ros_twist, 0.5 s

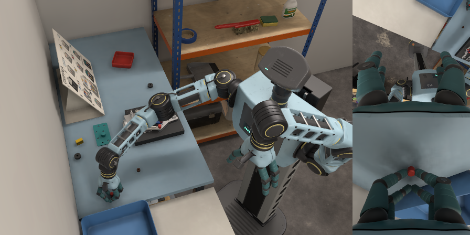R 646 -284 19, 17 13 -98, -61 79 0, 11, tips 18 -14 130, 19 14 130, -19 7 128, -19 -6 128. L 412 167 532, 0 0 -100, 0 -100 0, 112, tips 19 66 131, 19 -66 131, -19 -66 131, -19 66 131. Base. Camera 927 424 1375, -43 -48 -76, -76 65 2

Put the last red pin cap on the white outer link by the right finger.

right_twist: {linear: {x: -0.031, y: -0.007, z: 0.059}, angular: {x: 0.00, y: 0.00, z: 0.12}}
right_gripper: {position: 0.000}
right_thumb: {thumb_x: 0.000, thumb_y: 0.000, thumb_z: 0.000}
right_index: {index_x: 0.000, index_y: 0.000, index_z: 0.000}
right_middle: {middle_x: 0.000, middle_y: 0.000, middle_z: 0.000}
right_ring: {ring_x: 0.000, ring_y: 0.000, ring_z: 0.000}
left_twist: {linear: {x: 0.000, y: 0.000, z: 0.000}, angular: {x: 0.00, y: 0.00, z: 0.00}}
left_gripper: {position: 0.112}
left_thumb: {thumb_x: 0.000, thumb_y: 0.000, thumb_z: 0.000}
left_index: {index_x: 0.000, index_y: 0.000, index_z: 0.000}
left_middle: {middle_x: 0.000, middle_y: 0.000, middle_z: 0.000}
left_ring: {ring_x: 0.000, ring_y: 0.000, ring_z: 0.000}
cmd_vel: {linear: {x: 0.000, y: 0.000}, angular: {z: 0.000}}
